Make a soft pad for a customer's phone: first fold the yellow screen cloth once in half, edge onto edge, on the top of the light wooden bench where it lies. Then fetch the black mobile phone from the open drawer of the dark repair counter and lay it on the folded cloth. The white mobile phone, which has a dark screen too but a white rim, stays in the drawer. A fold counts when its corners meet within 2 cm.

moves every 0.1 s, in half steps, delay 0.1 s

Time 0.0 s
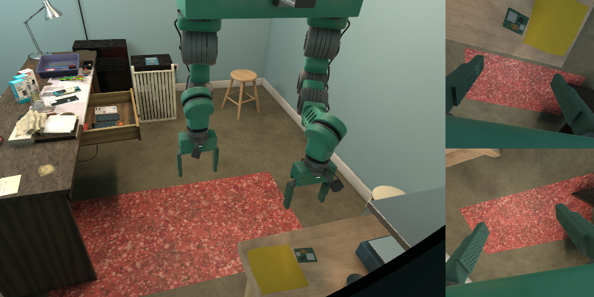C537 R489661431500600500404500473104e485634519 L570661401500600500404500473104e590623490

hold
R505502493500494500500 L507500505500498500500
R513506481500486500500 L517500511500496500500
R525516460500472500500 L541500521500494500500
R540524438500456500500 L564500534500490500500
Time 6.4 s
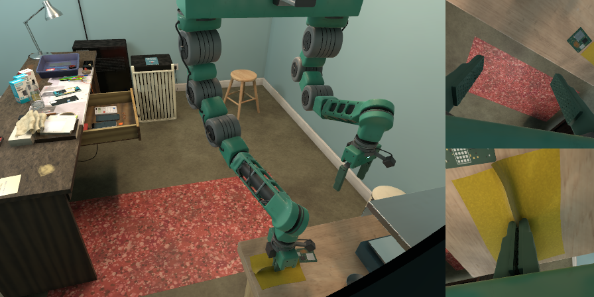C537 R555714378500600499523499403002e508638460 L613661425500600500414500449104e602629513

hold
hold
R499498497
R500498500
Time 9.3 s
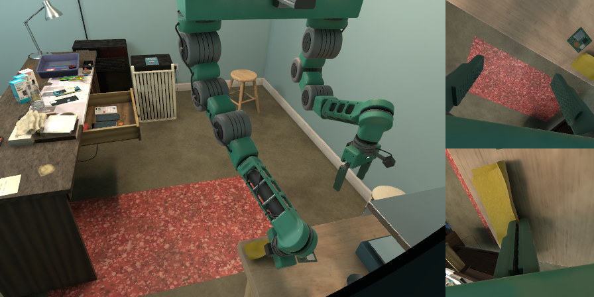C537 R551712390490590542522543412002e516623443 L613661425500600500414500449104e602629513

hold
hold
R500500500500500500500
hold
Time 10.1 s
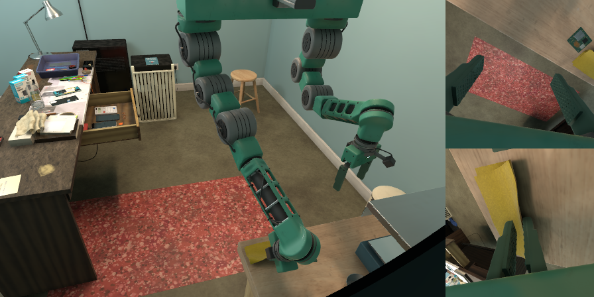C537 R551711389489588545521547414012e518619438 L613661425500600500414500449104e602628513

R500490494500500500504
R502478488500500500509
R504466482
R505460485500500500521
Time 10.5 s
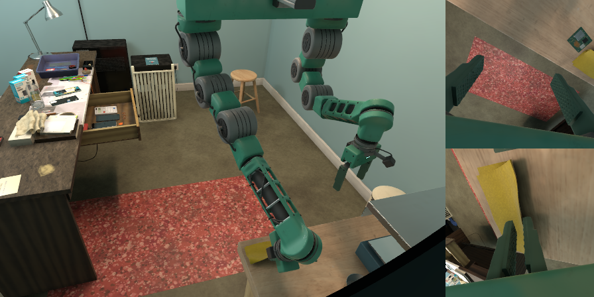C537 R551709388489589545522546414012e518617437 L613661425500600500414500449104e602628513

R504450489
R498442493500500500532
R489438496
R476440496498500499530
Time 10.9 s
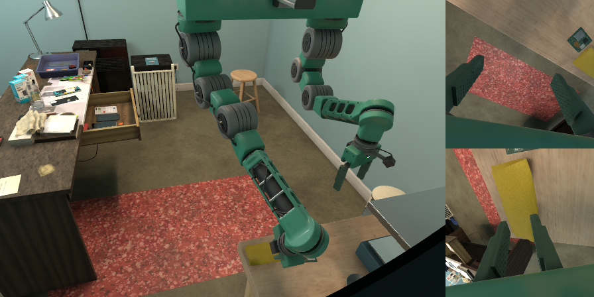C537 R552697385489589545522546414035e518613437 L613661425500600500414500449104e602628513

R462454495490500498500
R450466497482500496500
R437472498477500494516
R425470494474500495500
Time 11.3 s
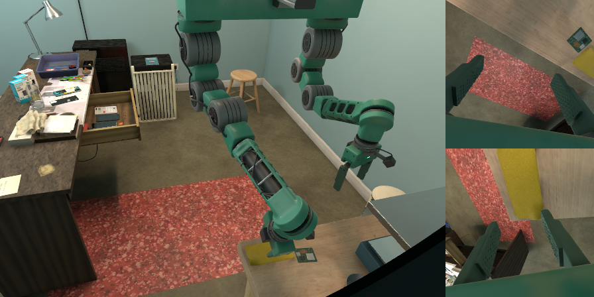C537 R543687384492593536523537410062e511613445 L613661425500600500414500449104e602628513

R415468493472500494522
R414468492472500494500
R417470495472500494520
R420472497475500493500
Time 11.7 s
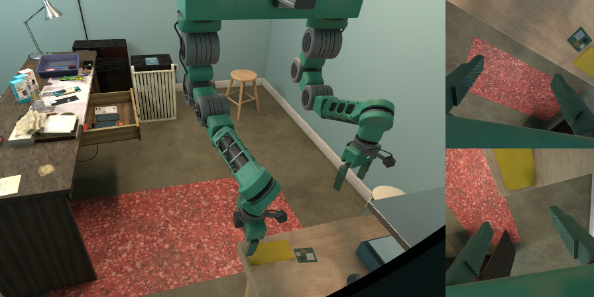C537 R525680383497599515524516404089e499619461 L613661425500600500414500449104e602628513

R433478497481500495512
R452484497486500497500
R475492497492500499500
hold
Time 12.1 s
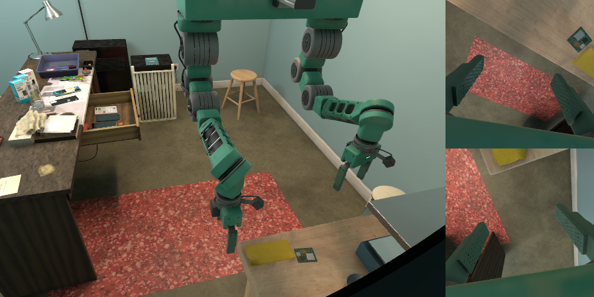C537 R512676382501600501524501403104e492622472 L613661425500600500414500449104e602628513

R500500500
hold
hold
B499500500
B496498500
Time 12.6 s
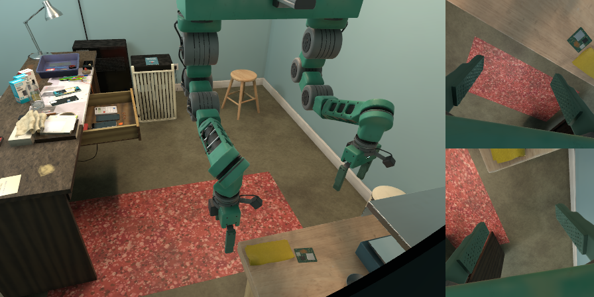C537 R512676382500600501524501403104e492622473 L613661425500600500414500449104e602629513

B492497499
B488495498
B484493498
B480492498
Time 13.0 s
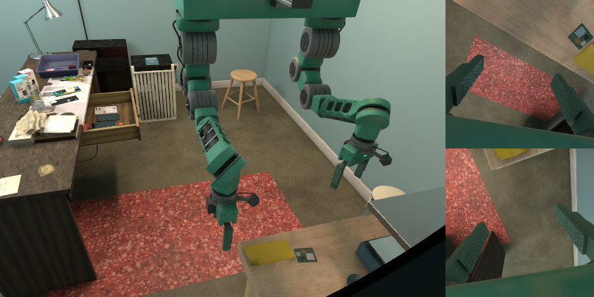C537 R510676384500600501524501403104e489622476 L611661427500600500414500449104e600628516

B476490498
B472489497
B468487496
B464486496
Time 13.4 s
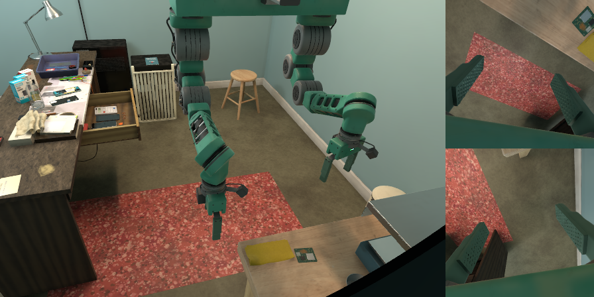C537 R501676393500600501523501403104e482622485 L603661435500600500414500450104e593628524

B461484496
B458483495
B454482495
B451481495
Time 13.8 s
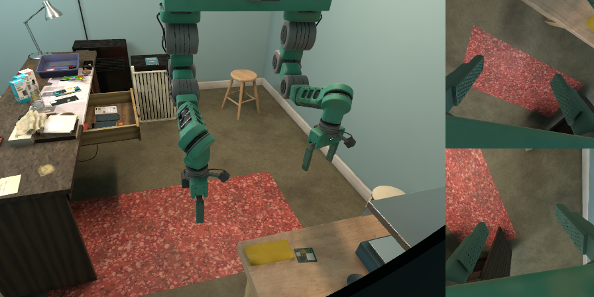C537 R489676408500600501522501402104e471622500 L591661449500600500413500451104e582628538

B449479494
B446478494
B444477494
B441476493
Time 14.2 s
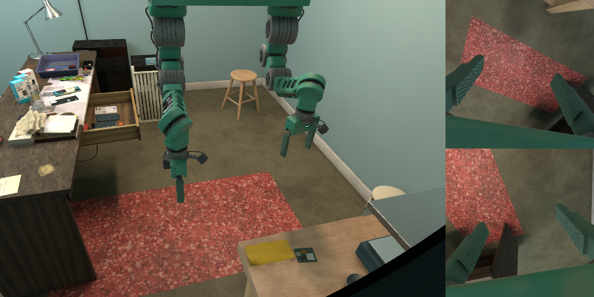C537 R472676429500600501520501402104e456622521 L575661468500600500412500452104e567628556

B438476493
B437475493
B436474493
B434474493
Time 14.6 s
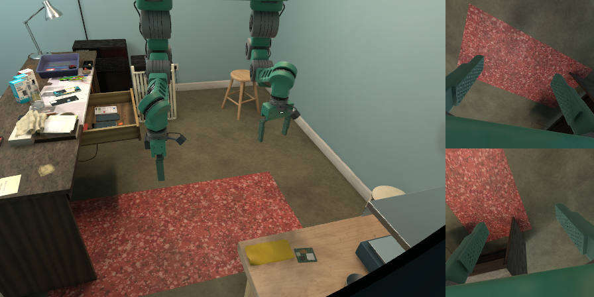C537 R453676453500600501518501402104e438622546 L556661490500600500411500454104e550628579

B432473493
B432473492
B432473492
B432473493
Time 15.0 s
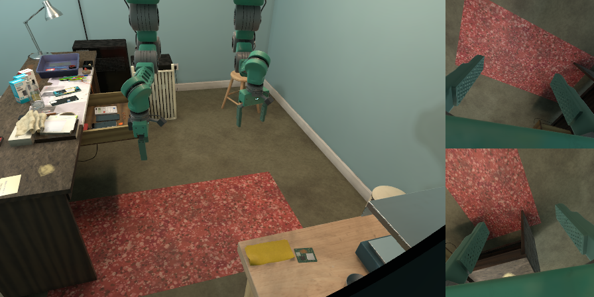C537 R432676481500600501516501401104e419622574 L536661515500600500410500456104e532628604

B431472493
B431472492
B431473492
B432473492
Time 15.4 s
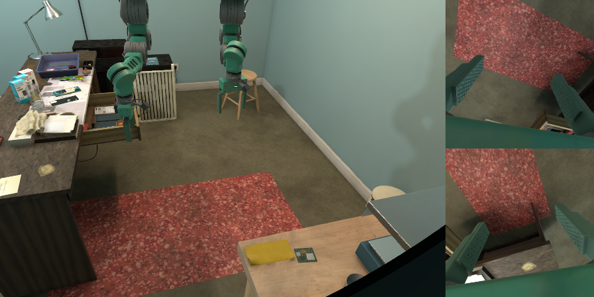C537 R411676510500600501513501401104e401622602 L516661541500600500409500458104e515628630

B432473493
B433473493
B435474493
B436475493
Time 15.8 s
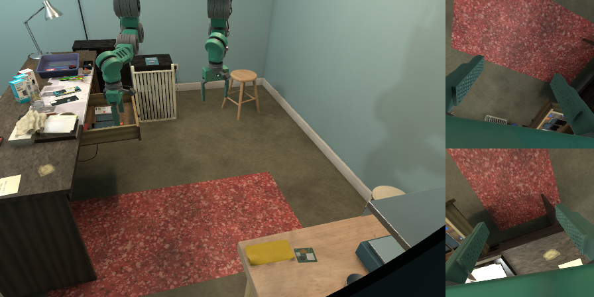C537 R394676535500600501511501401104e383622631 L499661564500600500408500460104e498628657

B438476493
B440476493
B443477493
B446478494
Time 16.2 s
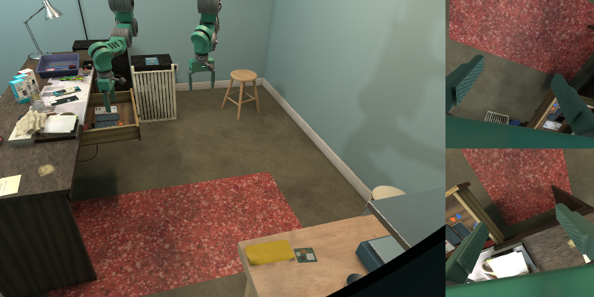C537 R376676562500600501509501400104e368622658 L482661589500600500407500462104e483628681

B448479495
B451480495
B453481495
B456483495
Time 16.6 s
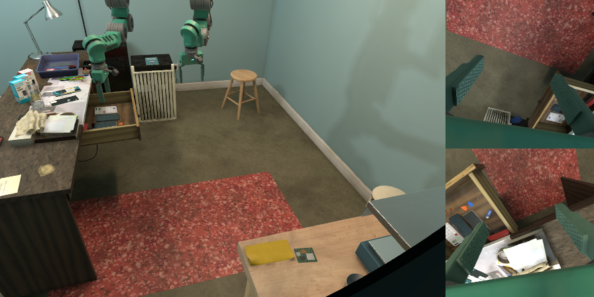C537 R360676588500600501507501400104e355622681 L467661613500600500407500464104e471628702

B459484495
B463485496
B467486496
B471488497
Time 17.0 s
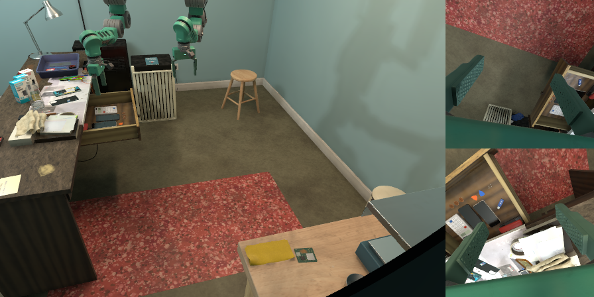C537 R349676606500600501506501400104e346622699 L456661630500600500406500465104e461628719

R500500498 B474490497
B479492498
B483493498
B487494498
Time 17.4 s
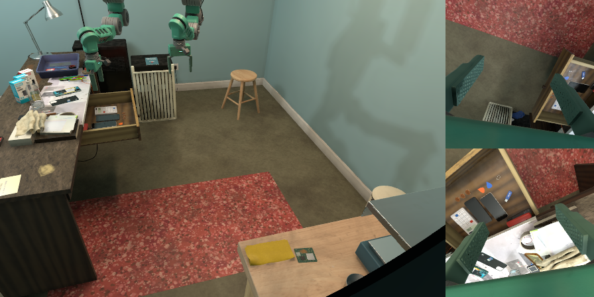C537 R342676616500600501505501400104e340622711 L450661639500600500406500466104e455629729

B490496499
B494498500
hold
hold
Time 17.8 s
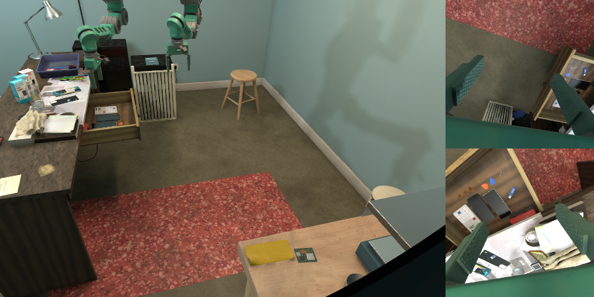C537 R339676622500600501505501400104e337622715 L447661644500600500406500466104e453629733

hold
hold
hold
R499506508500486500500
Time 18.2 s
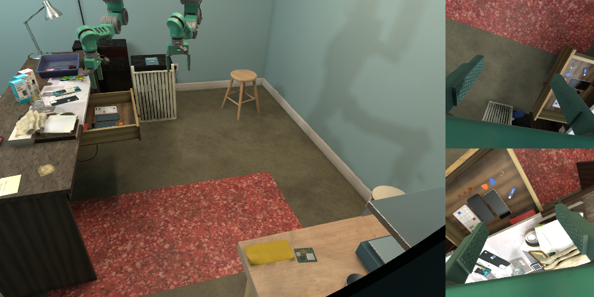C537 R339676622500600501505501400104e337622715 L447661644500600500406500466104e453629733

R499512518500470500500e500520516 Le500498500
R499524532500446500500
R497534544500424500500
R496540552500410500500
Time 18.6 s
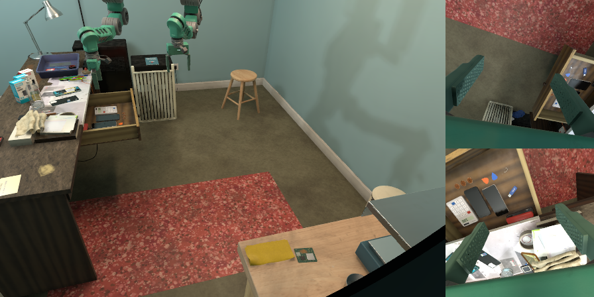C537 R339679625500600501527501404104e337625719 L447661644500600500406500466104e453628733

R495542556500406500500
R495542556500404500500
R498542554500404500500
R498542554500404500500
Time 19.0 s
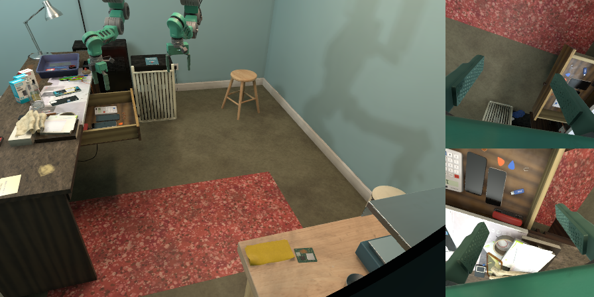C537 R338686636500600501577500436104e337628731 L447661644500600500406500466104e453628733

R497542556500404500500
R495542556500404500500
R495542556500404498500
R497542556500404498500
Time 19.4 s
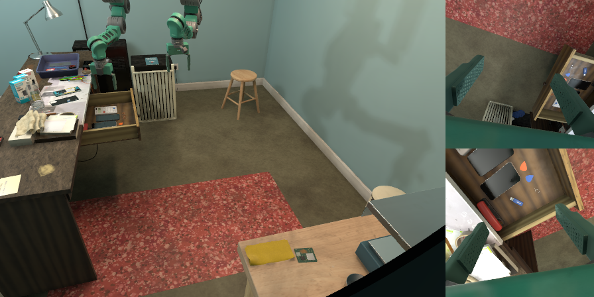C537 R338695648500600500600500503104e337629744 L447661644500600500406500466104e453628733

R496542554500404500500
R496542554500404502500
R496542554500404500500
R498542552500404500500
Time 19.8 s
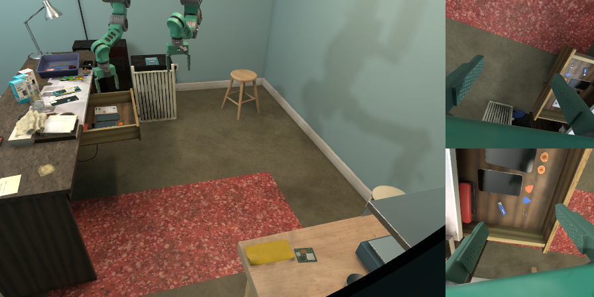C537 R337704660500600500573500568104e337630755 L447661644500600500406500466104e453628733

R497542548500404500500
R496544542500402500500
R495548536500410500500
R495566534502440500500
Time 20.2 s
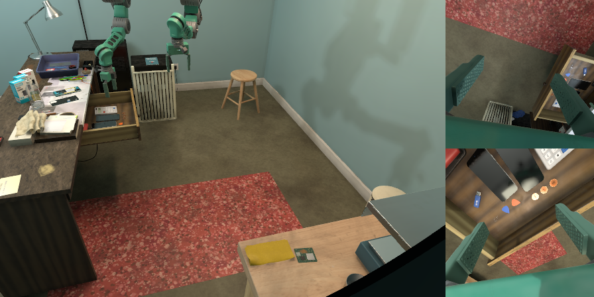C537 R336715672500600500500500600104e337636765 L447661644500600500406500466104e453628733

R493586531502472500500
R491596519500492500500
R491592505
R492570497
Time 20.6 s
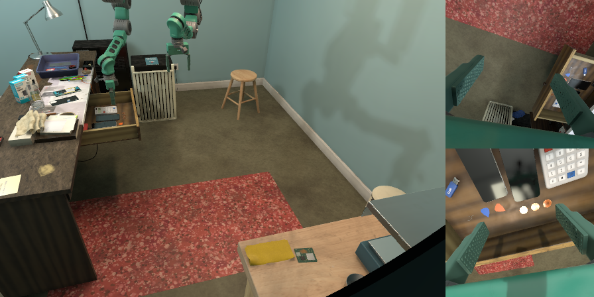C537 R334732678500600501472500596104e338639767 L447661644500600500406500466104e453628733

R496544497
R498520500
R500506500
hold
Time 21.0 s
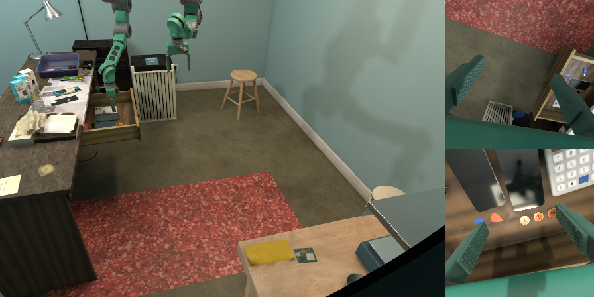C537 R333743677500600500472500596104e338643764 L447661644500600500406500466104e453628733

hold
R482506499500500500475
R464514499
R454526497
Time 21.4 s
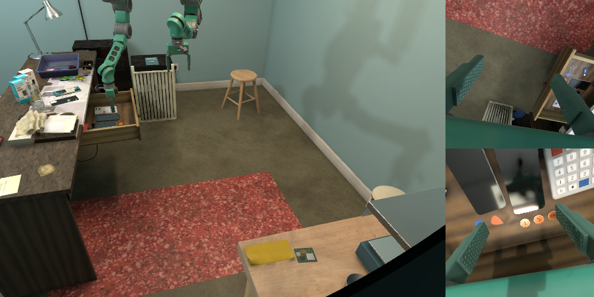C537 R331744677500600500472500596104e339643764 L447661644500600500406500466104e453628733

R450536494
R454542495
R464542497500498502500
R478538499
